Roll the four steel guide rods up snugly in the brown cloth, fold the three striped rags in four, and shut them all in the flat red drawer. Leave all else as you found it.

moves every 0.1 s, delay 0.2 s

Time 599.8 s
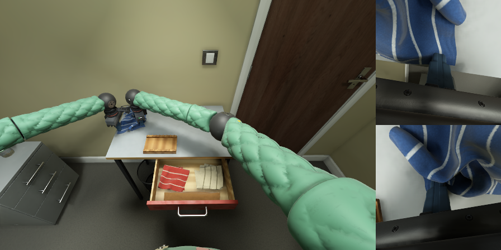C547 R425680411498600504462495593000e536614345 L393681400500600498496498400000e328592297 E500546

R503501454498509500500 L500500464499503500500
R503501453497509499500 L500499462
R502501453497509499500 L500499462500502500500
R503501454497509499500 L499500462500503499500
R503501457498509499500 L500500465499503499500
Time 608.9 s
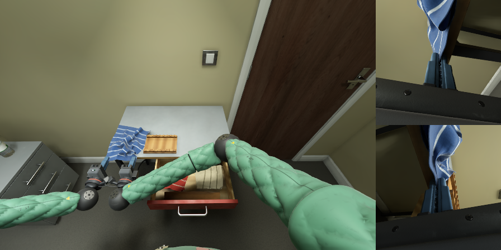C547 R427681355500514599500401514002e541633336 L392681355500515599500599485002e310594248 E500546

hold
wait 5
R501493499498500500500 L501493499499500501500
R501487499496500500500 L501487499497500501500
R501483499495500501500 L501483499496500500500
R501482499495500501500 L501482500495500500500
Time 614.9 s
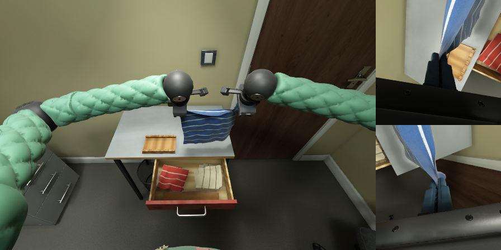C547 R549611370500587550500450587002e667577302 L490611371500586551499551414002e368592338 E500546

L497499498
L498499498
R499499498
hold
hold
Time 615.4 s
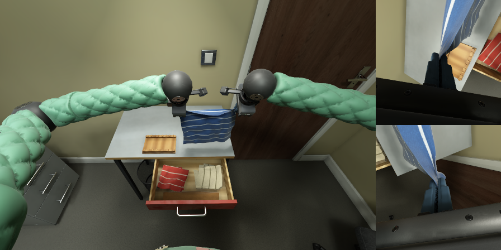C547 R549611370500587550500450587002e666577302 L489611371500586551499551414002e368592338 E500546

R499498499
hold
hold
hold
hold
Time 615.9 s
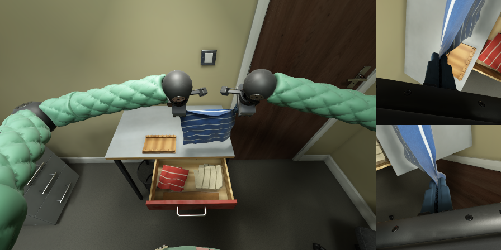C547 R549611370500587550500450587002e666577302 L489611371500586551499551414002e367592338 E500546

hold
R499509496499500500500 L498503497498500500500
R498520493 L498508496497500500500
R498525491498500500500 L498510496497499499500
R499524492497500500500 L497509496497499499500
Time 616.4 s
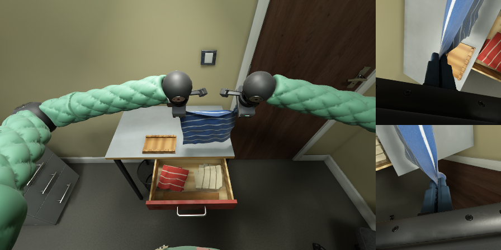C547 R549615369500587549500451587002e667579301 L489613370500587549499549413002e367593337 E500546

R499519498497500500500 L498509500497500500500
R499513503497500500500 L498509504497500500500
R499510506497500500500 L499509506497500500500
R499509507496500500500 L499509507496500500500
R499509512496500500500 L499509512496500500500
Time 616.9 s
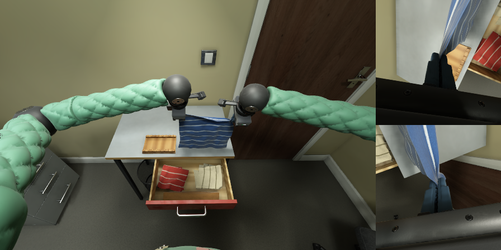C547 R548625369500590544500456590002e666583301 L489619371500590544500544410002e367596336 E500546

R499509516497500500500 L498509517497500500500
R499509518497500500500 L498509518497500500500
R499509519497500500500 L499510519497500500500
R499511521497500499500e491503512 L499512521497500500500
R500514523497500499500 L499515523497500500500
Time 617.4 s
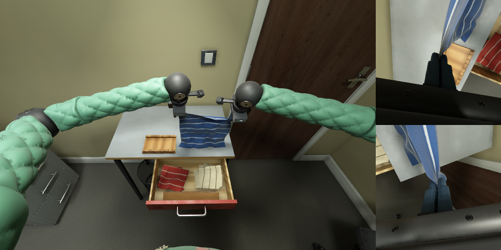C547 R548631378499592538501462592002e663586304 L489625380500593538500538407002e368598336 E500546

R500515524 L499516524
R499516525498500500500 L498517525498500500500
R499517525 L498517525
R499518525 L499518525
R499518525 L499519524
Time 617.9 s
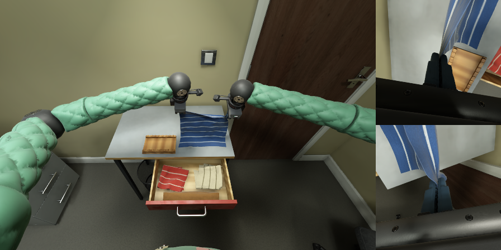C547 R549641392500594534500466594002e658589309 L489634394500594533500533406002e370600336 E500546

R500518524 L499520524
R499518521502500500500 L499519522502500500500
R499519520 L498519520503500500500
R499518518503501500500e488508509 L498518518503500500500e507505502
R499518518503501500500 L499519519503500499500
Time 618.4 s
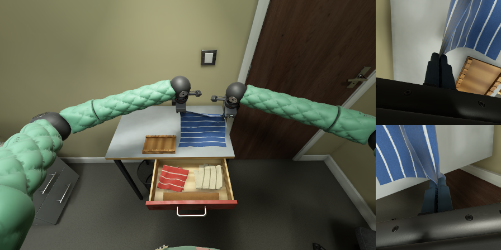C547 R549651405499594535500465594002e653593313 L489646406500594535500535406002e374604336 E500546

R499519518505500500500 L499519518505500500500
R500520516506500500500 L499520515506500500500
R500517509507500499500 L500517506507500500500
R499513500508500499500 L499514496508500500500
R499509493507500500500 L499509487507500500500
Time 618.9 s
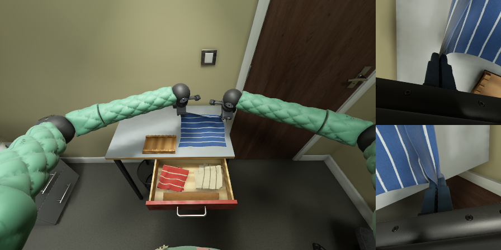C547 R549662413500590543501457590002e650598314 L489657415500591543500543409002e375608335 E500546

R499505490507500500500 L499506484507500500500
R500503490506500500500 L499505484506500500500
R499504490506500500500 L499506483506500500500
R499504489507500500500 L499507482506500500500
R499505486507500500500 L499507481507500500500
